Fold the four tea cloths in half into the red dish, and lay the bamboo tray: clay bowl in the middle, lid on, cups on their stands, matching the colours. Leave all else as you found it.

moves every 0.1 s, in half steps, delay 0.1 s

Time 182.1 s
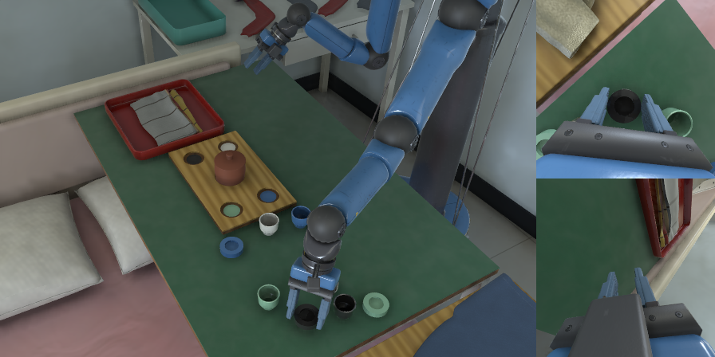C543 R493753665436575483428433481032e598751687 L527764430486593465408500538057e581705517

L502478500
L500476502
L497476504500502500500
L495476507
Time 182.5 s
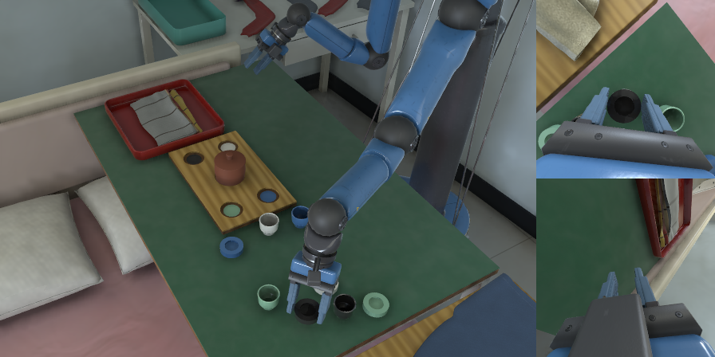C543 R493753665436575483428433481032e598751687 L527759431486593465408500538057e581705517

L494476513500504500500
L491474519500504500500
L486472522500504500500
L484476526
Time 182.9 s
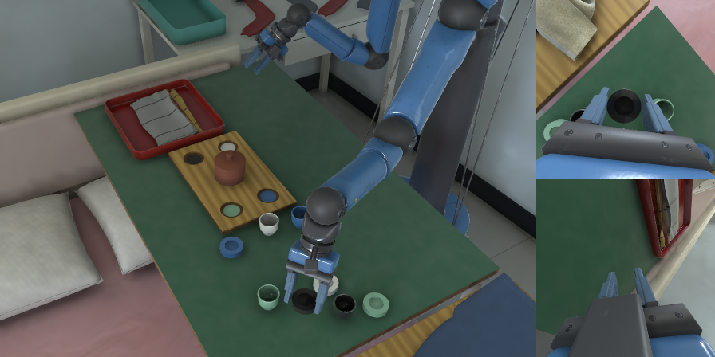C543 R493753665436575483428433481032e598751687 L525753434485593466409500541057e580707519

L483480530500504500500
L481482531500506500500
L479486533500506500500
L478490539502506500500
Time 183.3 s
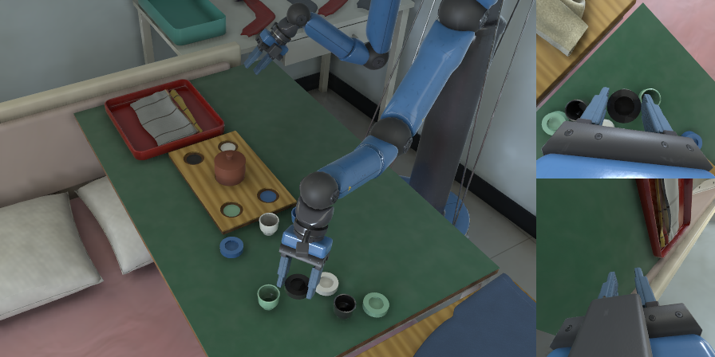C543 R493753665436575483428433481032e598751687 L521749440484593466410500544057e579710522

L473488544500508500500
L468488548500510500500
L465490555500508500500
L462488559500508500500
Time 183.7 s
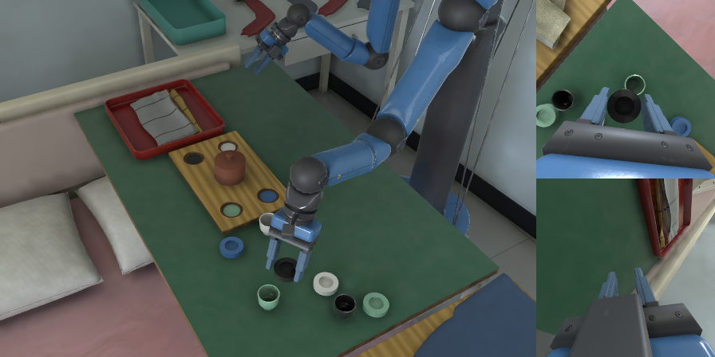C543 R493753665436575483428433481032e598751687 L515747450481593467413500550057e577714527

L460490563500510500500
L457492566502510500500
L455492570502508500500
L454492572500508500500
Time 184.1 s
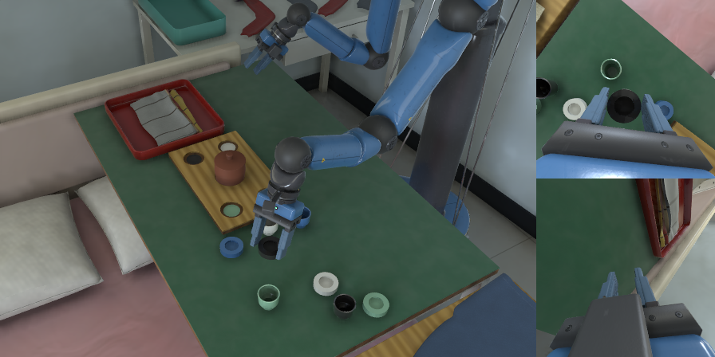C543 R493753665436575483428433481032e598751687 L506745465479593469417500555057e574717533

L454494574500510500500
L454494574500510500500
L454494574500508500500
L454496574500508500500
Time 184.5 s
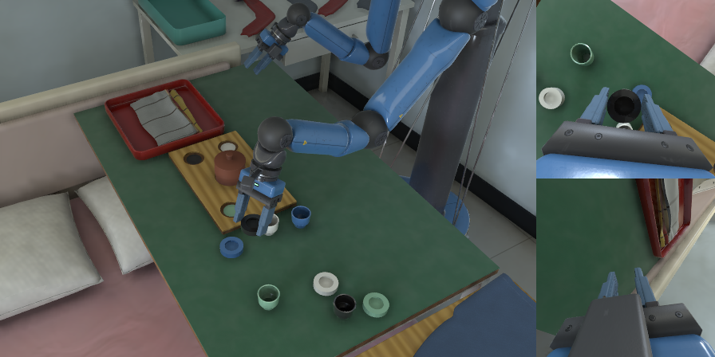C543 R493753665436575483428433481032e598751687 L495744481477593470421500561057e569719541

L456498572500510500500
L459498568502510500500
L461498567502510500500
L461498567500510500500
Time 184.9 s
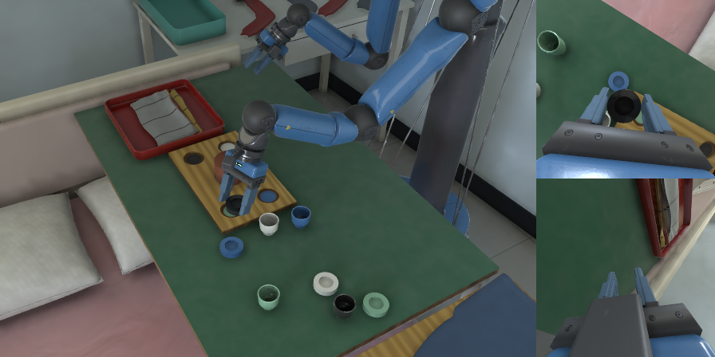C543 R493753665436575483428433481032e598751687 L486743497475593472425500567057e565720548

L461498569500508500500
L459498570500508500500
L461500571500510500500
L461500569500510500500
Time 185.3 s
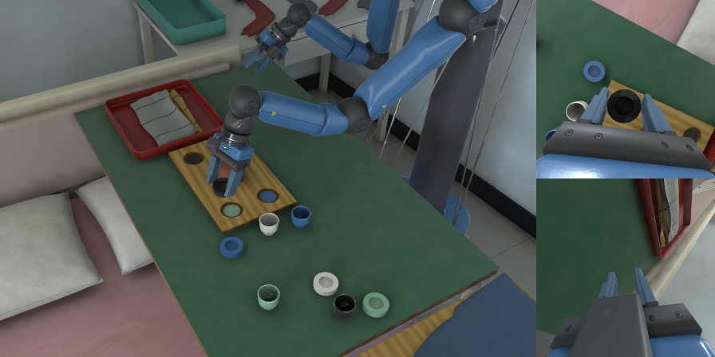C543 R493753665436575483428433481032e598751687 L476743512473593474430500572057e561719555

L461500567500508500500
L463500565500508500500
L465500565502510500500
L466500563502510502500
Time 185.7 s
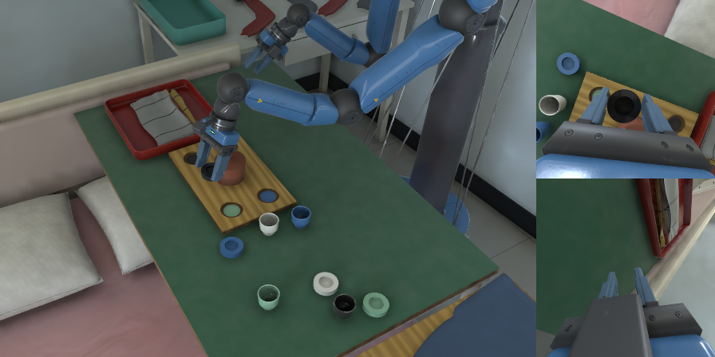C543 R493753665436575483428433481032e598751687 L468744527472593475435501576057e557717562

L466500560500508502500
L469500556500508500500
L472500552500508500500
L476502549500508500500
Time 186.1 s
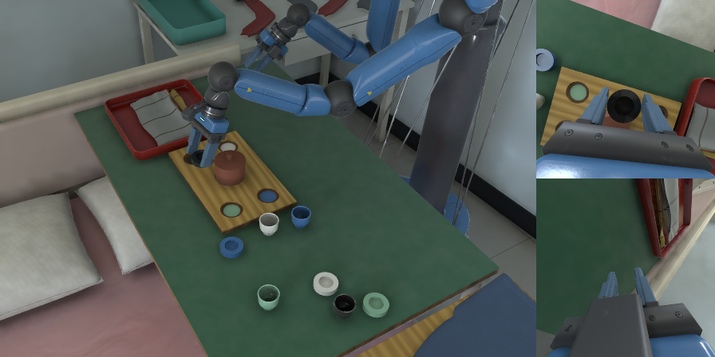C543 R493753665436575483428433481032e598751687 L461744540470593478440500580057e554714567

L476502547500508500500
L479504545
L483508544500504500500
L485512544500504500500
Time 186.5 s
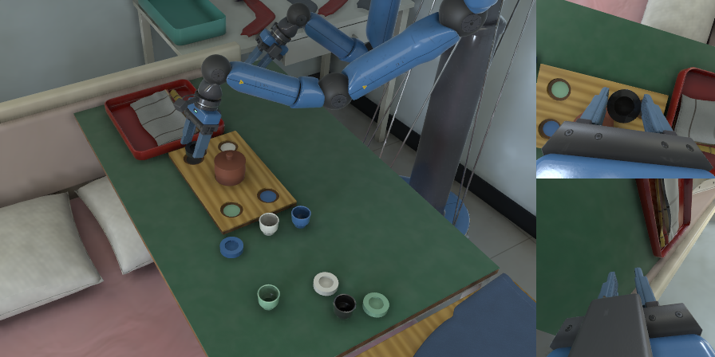C543 R493753665436575483428433481032e598751687 L456745551469593479444500583057e551712572

L485516542500504502500
L488518541500504500500
L492520535500504500500
L493520531502504500500
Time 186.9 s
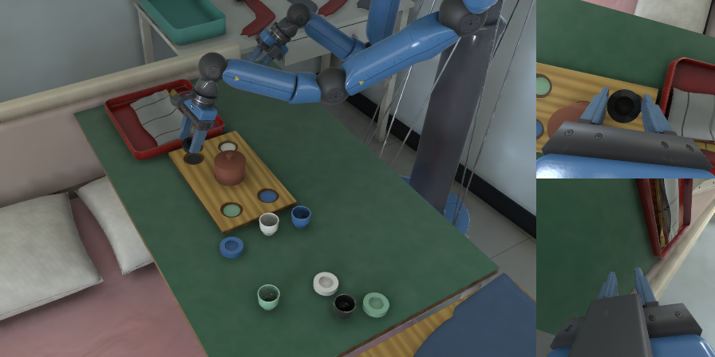C543 R493753665436575483428433481032e598751687 L453749560469593480447501585057e549710577

L496522526502504500500
L497518518
L498518512500502500500
L499518508
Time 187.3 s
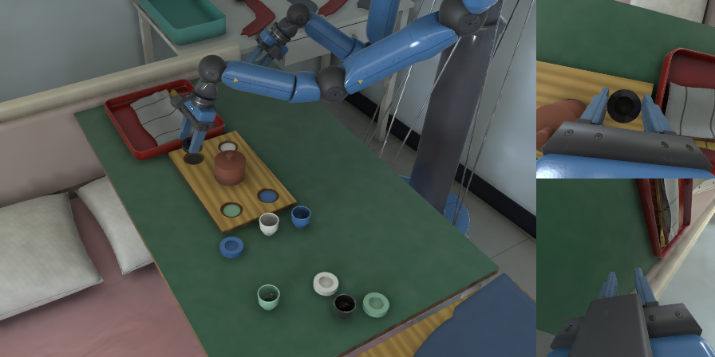C543 R493753665436575483428433481032e598751687 L452754565468593481449500586057e549711579

L499518506
L499518506
L499516504
L499516504
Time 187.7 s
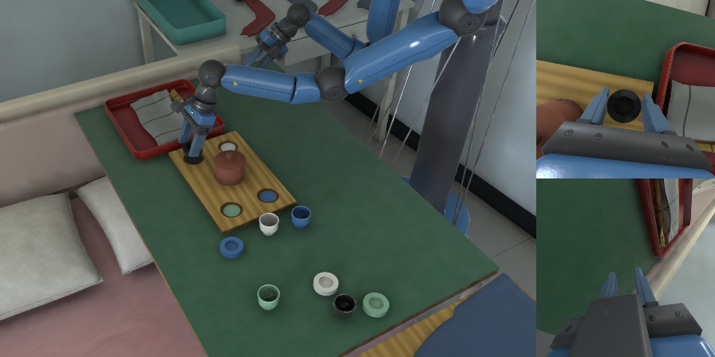C543 R493753665436575483428433481032e598751687 L451758566468593481449500586057e550711580

L500516502
L502516502
L500514500
L500512500
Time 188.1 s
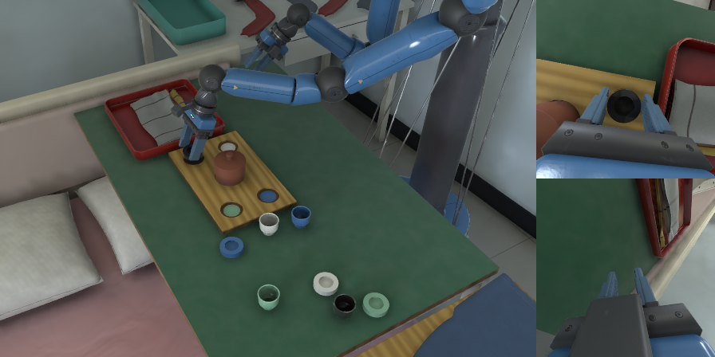C543 R493753665436575483428433481032e598751687 L451762567468593481449500586057e550711580

L500506500
hold
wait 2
L502500500
L502502500
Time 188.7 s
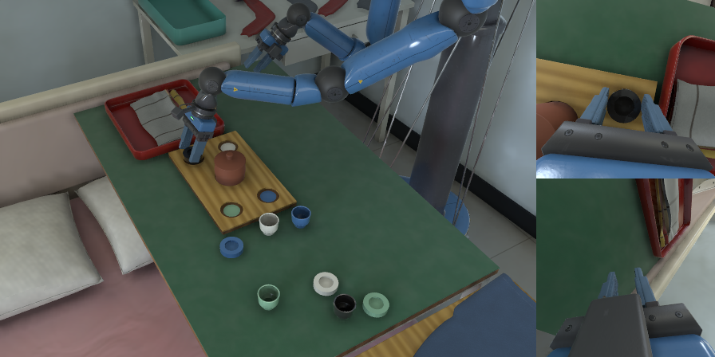C543 R493753665436575483428433481032e598751687 L451764567468593481449500586057e550711580

L502504500
L502504500
L502504500
L502504500
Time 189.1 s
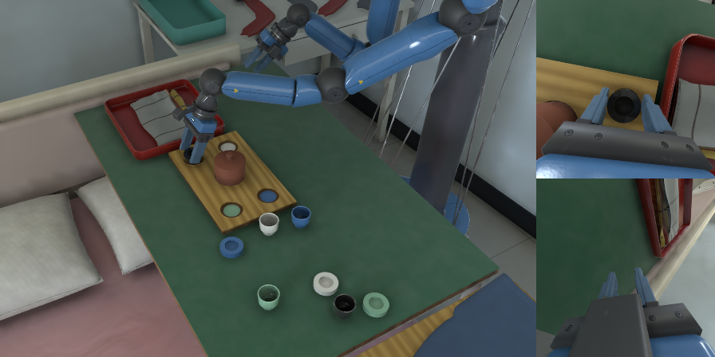C543 R493753665436575483428433481032e598751687 L451765567468593481449500586057e550712580

hold
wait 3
L500500500
L500502500
L502504500
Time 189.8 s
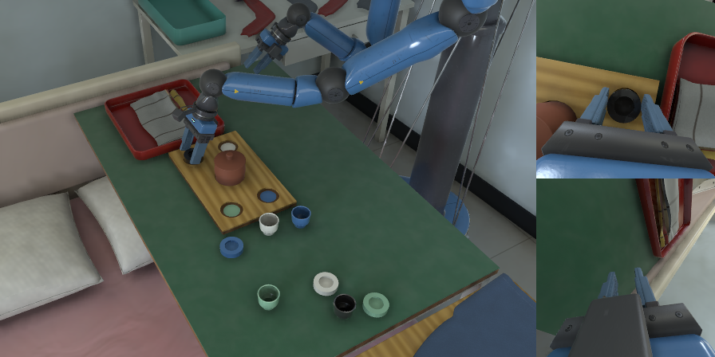C543 R493753665436575483428433481032e598751687 L452765567468593481449500586057e550712580

L502504500
L500504500
L500502498
L500502498
